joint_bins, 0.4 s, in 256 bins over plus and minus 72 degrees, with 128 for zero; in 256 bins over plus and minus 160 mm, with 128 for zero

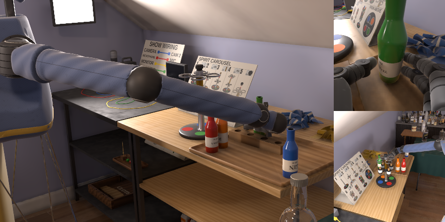R joints 84 46 -110 56 -4 66 159, 1008 -340 52, 17 93 -33, 98 -18 0, 50, tips 0 -37 177, 15 36 179, -15 36 178. Torso joints 580. Base. Camera 235 -2063 663, 21 94 -27, 97 -23 -6

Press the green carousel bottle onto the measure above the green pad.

129 128 128 129 128 128 128 47 128 136 125 128 122 126 128 123 126 128 128 128 128
